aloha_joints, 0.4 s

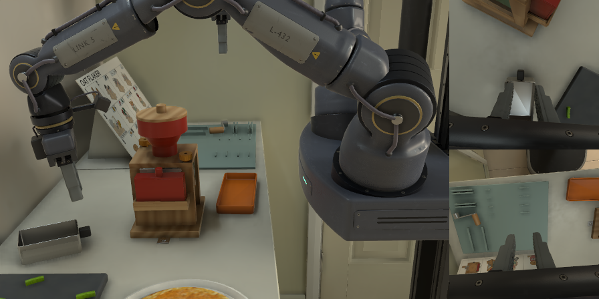R joints -34 -3 -35 107 -22 75 4, 352 -300 1142, 0 1 -100, 0 100 1, 25. L joints -11 61 -14 56 -5 72 27, 607 158 957, -12 -4 -99, -36 93 1, 30. Torso joints 580. Base. Camera 288 909 1304, 5 -94 -34, -100 -4 -4
[-0.197, 1.056, -0.250, 0.977, -0.088, 1.260, 0.479, 0.27, -0.588, -0.045, -0.611, 1.874, -0.380, 1.311, 0.072, 0.23, 0.580, 0.000, 0.000, 0.000]

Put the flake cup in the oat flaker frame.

[-0.178, 1.135, -0.252, 0.969, -0.073, 1.187, 0.519, 0.27, -0.521, -0.089, -0.669, 1.862, -0.411, 1.317, -0.053, 0.23, 0.580, 0.000, 0.000, 0.000]
